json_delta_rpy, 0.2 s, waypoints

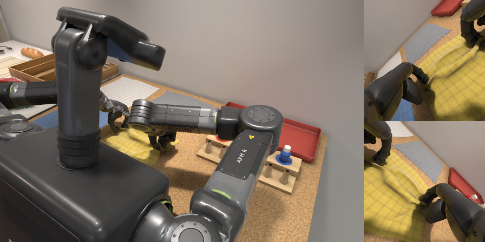R 434 106 812, 0 0 -100, 99 10 0, 0, tips 17 42 119, 22 58 122, 6 53 121, -10 40 62, -21 40 56. L 439 294 814, 1 0 -100, -99 11 -1, 19, tips 16 -30 123, 23 -60 125, 6 -68 124, -10 -40 65, -21 -39 59. Base. Camera -100 -305 1380, 71 43 -56, 54 -84 3

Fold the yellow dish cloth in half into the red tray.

{"right": {"position": {"x": -0.7, "y": -0.2, "z": -0.1}, "rotation": {"roll": -0.1, "pitch": 0.0, "yaw": 0.0}, "thumb": {"thumb_x": 1.0, "thumb_y": 14.0, "thumb_z": -5.0}, "index": {"index_x": -1.0, "index_y": -8.0, "index_z": -2.0}, "middle": {"middle_x": 0.0, "middle_y": -10.0, "middle_z": -3.0}, "ring": {"ring_x": 0.0, "ring_y": 0.0, "ring_z": -3.0}, "little": {"little_x": 0.0, "little_y": 0.0, "little_z": -2.0}}, "left": {"position": {"x": -2.1, "y": 0.2, "z": -2.9}, "rotation": {"roll": 0.2, "pitch": 0.4, "yaw": -0.1}, "grip": 0.00, "thumb": {"thumb_x": 2.3, "thumb_y": -23.7, "thumb_z": -8.5}, "index": {"index_x": -2.0, "index_y": 15.0, "index_z": -6.0}, "middle": {"middle_x": -1.0, "middle_y": 11.2, "middle_z": -3.9}, "ring": {"ring_x": 0.0, "ring_y": 0.0, "ring_z": -3.0}, "little": {"little_x": 0.8, "little_y": 0.0, "little_z": -2.2}}, "base": {"forward": 0.0, "left": -0.1, "turn_left": 0.0}}
